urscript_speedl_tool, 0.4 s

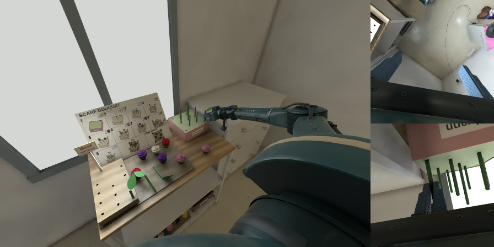R 136 460 701, -52 51 68, -79 0 -61, 7. L -413 236 -88, 1 100 0, -44 1 -90, 110. Base. Head -36 37. Camera 595, 0 60 80, 100 0 0

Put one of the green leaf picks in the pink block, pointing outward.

speedl(in_tool([0.069, 0.001, 0.042, 0.00, 0.00, 0.00]), a=5) # right
rq_move(255) # right
speedl(in_tool([0.000, 0.000, 0.000, 0.00, 0.00, 0.00]), a=5) # left
rq_move(0) # left
set_base([0.000, 0.000, 0.000])
set_head([0.00, 0.00])
